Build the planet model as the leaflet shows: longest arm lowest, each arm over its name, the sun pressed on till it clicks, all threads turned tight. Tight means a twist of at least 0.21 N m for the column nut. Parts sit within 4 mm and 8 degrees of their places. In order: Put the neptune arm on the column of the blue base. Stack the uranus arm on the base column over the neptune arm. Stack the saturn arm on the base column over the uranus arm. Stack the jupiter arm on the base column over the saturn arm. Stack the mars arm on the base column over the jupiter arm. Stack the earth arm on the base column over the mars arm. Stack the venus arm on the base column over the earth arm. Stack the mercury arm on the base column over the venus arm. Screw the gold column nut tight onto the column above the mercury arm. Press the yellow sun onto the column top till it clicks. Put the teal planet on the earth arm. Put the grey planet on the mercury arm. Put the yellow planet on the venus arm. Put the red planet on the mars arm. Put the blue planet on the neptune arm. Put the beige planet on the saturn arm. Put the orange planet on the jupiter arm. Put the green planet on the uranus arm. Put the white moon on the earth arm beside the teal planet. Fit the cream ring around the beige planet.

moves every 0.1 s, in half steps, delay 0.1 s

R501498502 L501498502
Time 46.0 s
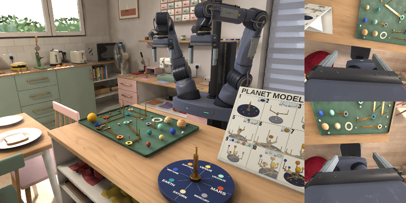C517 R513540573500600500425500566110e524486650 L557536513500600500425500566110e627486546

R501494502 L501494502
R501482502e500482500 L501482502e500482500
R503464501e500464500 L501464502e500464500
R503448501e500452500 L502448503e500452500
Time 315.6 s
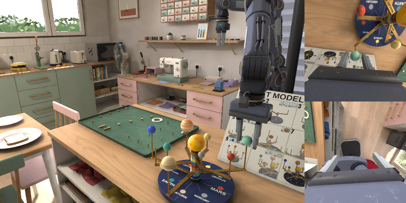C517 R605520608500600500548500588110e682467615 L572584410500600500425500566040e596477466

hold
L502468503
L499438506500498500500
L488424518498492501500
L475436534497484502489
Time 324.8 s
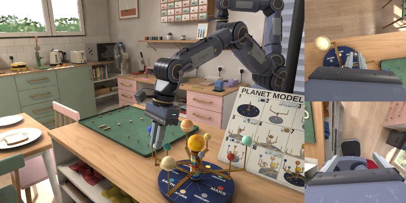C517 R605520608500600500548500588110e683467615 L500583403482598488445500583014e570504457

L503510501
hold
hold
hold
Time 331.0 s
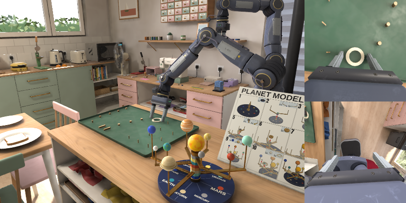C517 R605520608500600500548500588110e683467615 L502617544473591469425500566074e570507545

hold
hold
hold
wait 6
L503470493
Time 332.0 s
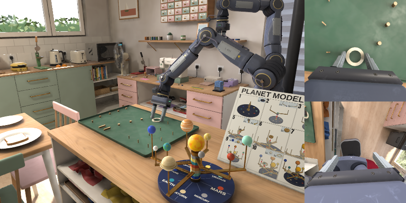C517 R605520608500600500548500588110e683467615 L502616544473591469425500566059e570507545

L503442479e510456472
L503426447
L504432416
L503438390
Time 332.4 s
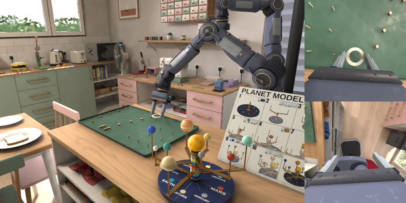C517 R605520608500600500548500588110e683467615 L503606537473591470425500566059e573496537

L505442379
L507442373
L505444374
L504444372
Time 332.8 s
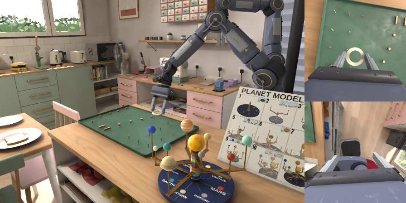C517 R605520608500600500548500588110e683467615 L503594513473591470425500566059e576485520

L505446374
L505450374
L505452374
L505456371
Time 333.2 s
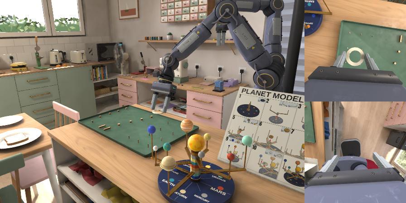C517 R605520608500600500548500588110e683467615 L504583487473591470425500566059e580478504

L505458371
L505464371
L504468370
L505472367
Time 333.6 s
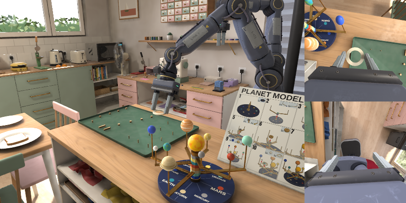C517 R605520608500600500548500588110e683467615 L505576460473592470425500566059e584476490

L506474369
L507478366
L507482366
L505488364
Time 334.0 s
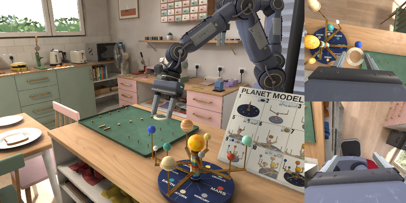C517 R605520608500600500548500588110e683467615 L506571434474592470425500566059e583479479

L506490361
L507494363
L507494366
L505496364
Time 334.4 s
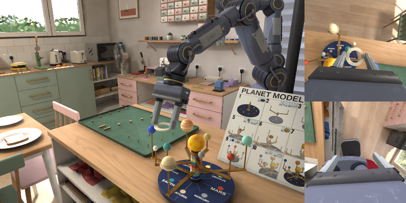C517 R605520608500600500548500588110e683467615 L507570406474592470425500566059e579488466

L505494367
L506496390
L506494419
L504494456
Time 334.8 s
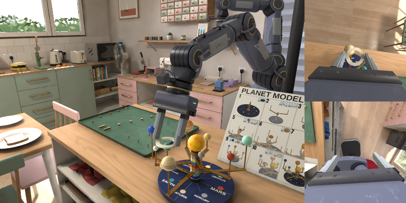C517 R605520607500600500548500588110e683467615 L507570381474592470425500566059e576501453

hold
L503496501498500501500
hold
hold
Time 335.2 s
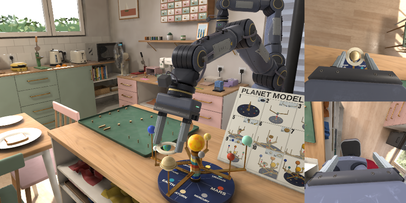C517 R605520608500600500548500588110e683467615 L508569377473591470425500566059e575502452

hold
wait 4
L504516502
L504534502
L502540503
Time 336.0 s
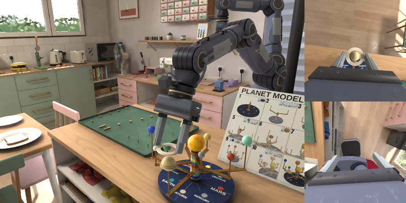C517 R605520608500600500548500588110e683467615 L508573377473591470425500566059e575503452

L502530503
L504526502
L503522501
L503518501
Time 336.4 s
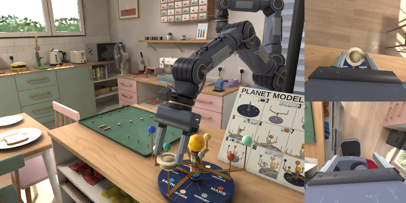C517 R605520608500600500548500588110e683467615 L508579377473591470425500566059e574505452

L503512501
L503506501
hold
L503498501
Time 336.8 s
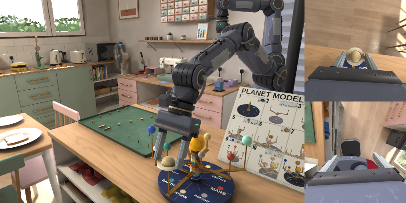C517 R605520608500600500548500588110e683467615 L508581377473591470425500566059e574505451

hold
L504496502500500500513
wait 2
L503498501
hold
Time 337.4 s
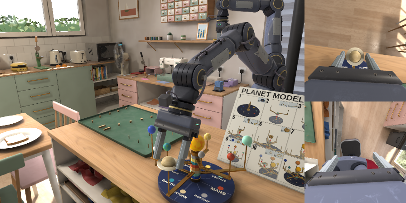C517 R605520608500600500548500588110e683467615 L508581377473591470425500566072e574505452

hold
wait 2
L502470503
L498442508
L492422524
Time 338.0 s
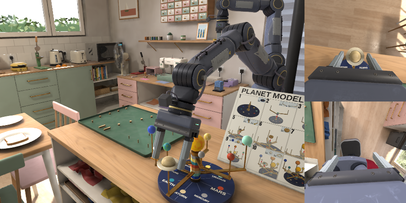C517 R605520608500600500548500588110e683467615 L508578378473591470425500566072e575503452

L485428546
L472446577
L463472597500500500508
L456488614
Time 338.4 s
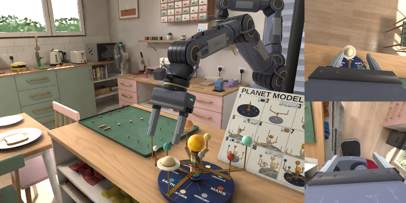C517 R605520608500600500548500588110e683467615 L503566389473591470425500566072e575495461

L455494617
L452498623
L455500619
L454502625
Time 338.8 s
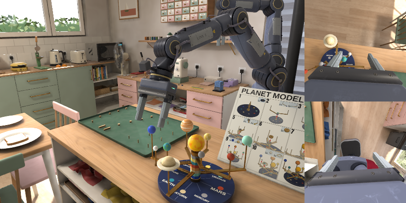C517 R605520608500600500548500588110e682467615 L493565413473591469425500566080e573490473

L455500619
L453500620
L454498618
L463500599
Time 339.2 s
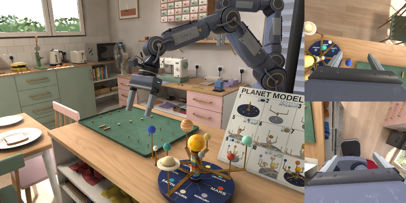C517 R605520608500600500548500588110e683467615 L483565437473591469425500566080e568490484

L474498573
L488498539
L498498511
L503498501
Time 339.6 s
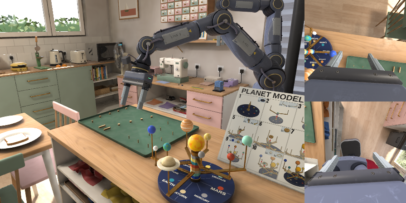C517 R605520608500600500548500588110e683467615 L478565450473591469425500566080e567491489

hold
hold
hold
hold
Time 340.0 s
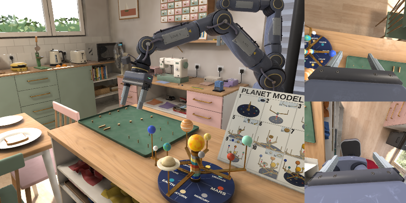C517 R605520608500600500548500588110e683467615 L478566450473591469425500566080e567491489

hold
hold
hold
hold
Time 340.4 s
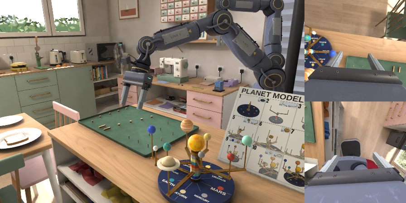C517 R605520608500600500548500588110e683467615 L478566450473591469425500566080e567491489

done
